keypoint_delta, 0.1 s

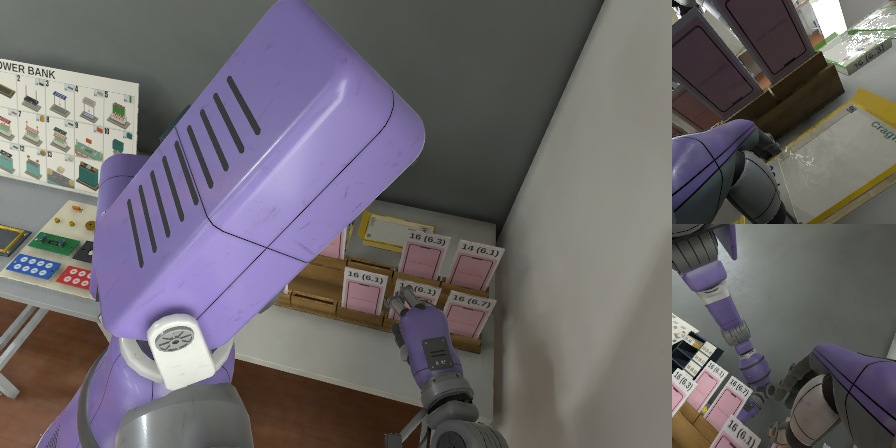R 120 609 386, -17 64 74, -11 -76 64, 24, tips 15 28 124, 24 66 126, 6 66 125, -10 40 66. L 38 839 759, -1 100 -3, 24 3 97, 89, tips 16 7 124, 21 -97 126, 4 -97 126, -13 -98 121. Base. Camera 857, 3 72 69, 100 -5 0

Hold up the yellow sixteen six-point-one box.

R500500500501503497500496503t500499500i500500499m500500500r500501499 L503468497494499487502501516t501458501i500523501m500514499r500507501 B500500500
